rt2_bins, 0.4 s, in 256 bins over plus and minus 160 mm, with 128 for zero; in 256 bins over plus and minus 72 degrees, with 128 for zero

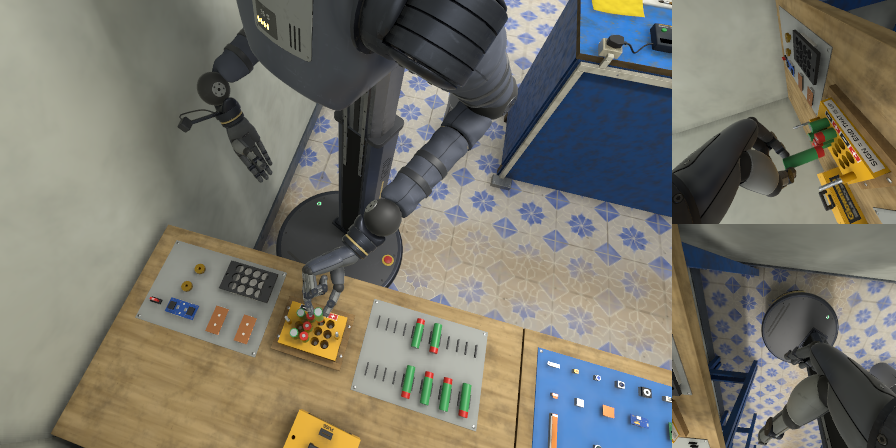R 174 -112 71, 9 92 -37, -8 -36 -93, 96, tips 15 -12 123, 21 106 124, 4 106 125, -13 107 122, -28 104 102. L 335 255 130, 73 53 -43, -59 81 -2, 5, tips 15 -33 124, 15 -61 126, 7 -45 62, -10 -43 56, -22 -42 51. Base. Camera 424 392 847, -31 -30 -90, -68 73 -1

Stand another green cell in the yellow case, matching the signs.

0 128 128 128 128 128 128 0 128 128 128 128 128 128 128 128 128 128 128 128 128 128 128 128 128 105 128 128 128 255 128 128 128 128 128 128 128 128 128 128 128 128 128 128 128 128 128 128
